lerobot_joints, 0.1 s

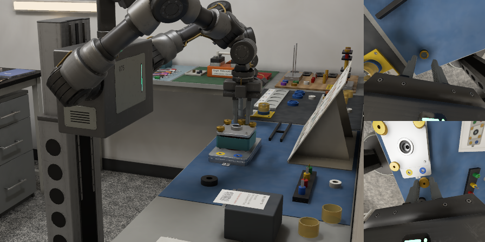R joints 134 -4 -130 91 -46 42 -90, 520 -23 140, 0 0 -100, 99 12 0, 25. L joints 132 54 -135 124 -70 14 -65, 423 392 50, 0 0 -100, -61 -79 0, 38. Torso joints 576. Base. Camera 908 -1486 566, -36 89 -28, 93 37 0
{"right_j1.pos": 133.7, "right_j2.pos": -4.1, "right_j3.pos": -129.8, "right_j4.pos": 91.4, "right_j5.pos": -45.6, "right_j6.pos": 42.4, "right_j7.pos": -89.8, "right_grip.pos": 23, "left_j1.pos": 132.0, "left_j2.pos": 54.3, "left_j3.pos": -134.8, "left_j4.pos": 124.0, "left_j5.pos": -69.9, "left_j6.pos": 14.2, "left_j7.pos": -65.1, "left_grip.pos": 35, "t1.pos": 576.0, "forward.pos": 0.0, "left.pos": 0.0, "turn_left.pos": 0.0}

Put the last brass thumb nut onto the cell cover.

{"right_j1.pos": 132.5, "right_j2.pos": -7.5, "right_j3.pos": -129.3, "right_j4.pos": 87.0, "right_j5.pos": -45.5, "right_j6.pos": 44.4, "right_j7.pos": -110.8, "right_grip.pos": 18, "left_j1.pos": 132.4, "left_j2.pos": 54.2, "left_j3.pos": -135.2, "left_j4.pos": 124.1, "left_j5.pos": -69.6, "left_j6.pos": 14.3, "left_j7.pos": -65.1, "left_grip.pos": 35, "t1.pos": 575.0, "forward.pos": 0.1, "left.pos": 0.0, "turn_left.pos": 0.0}
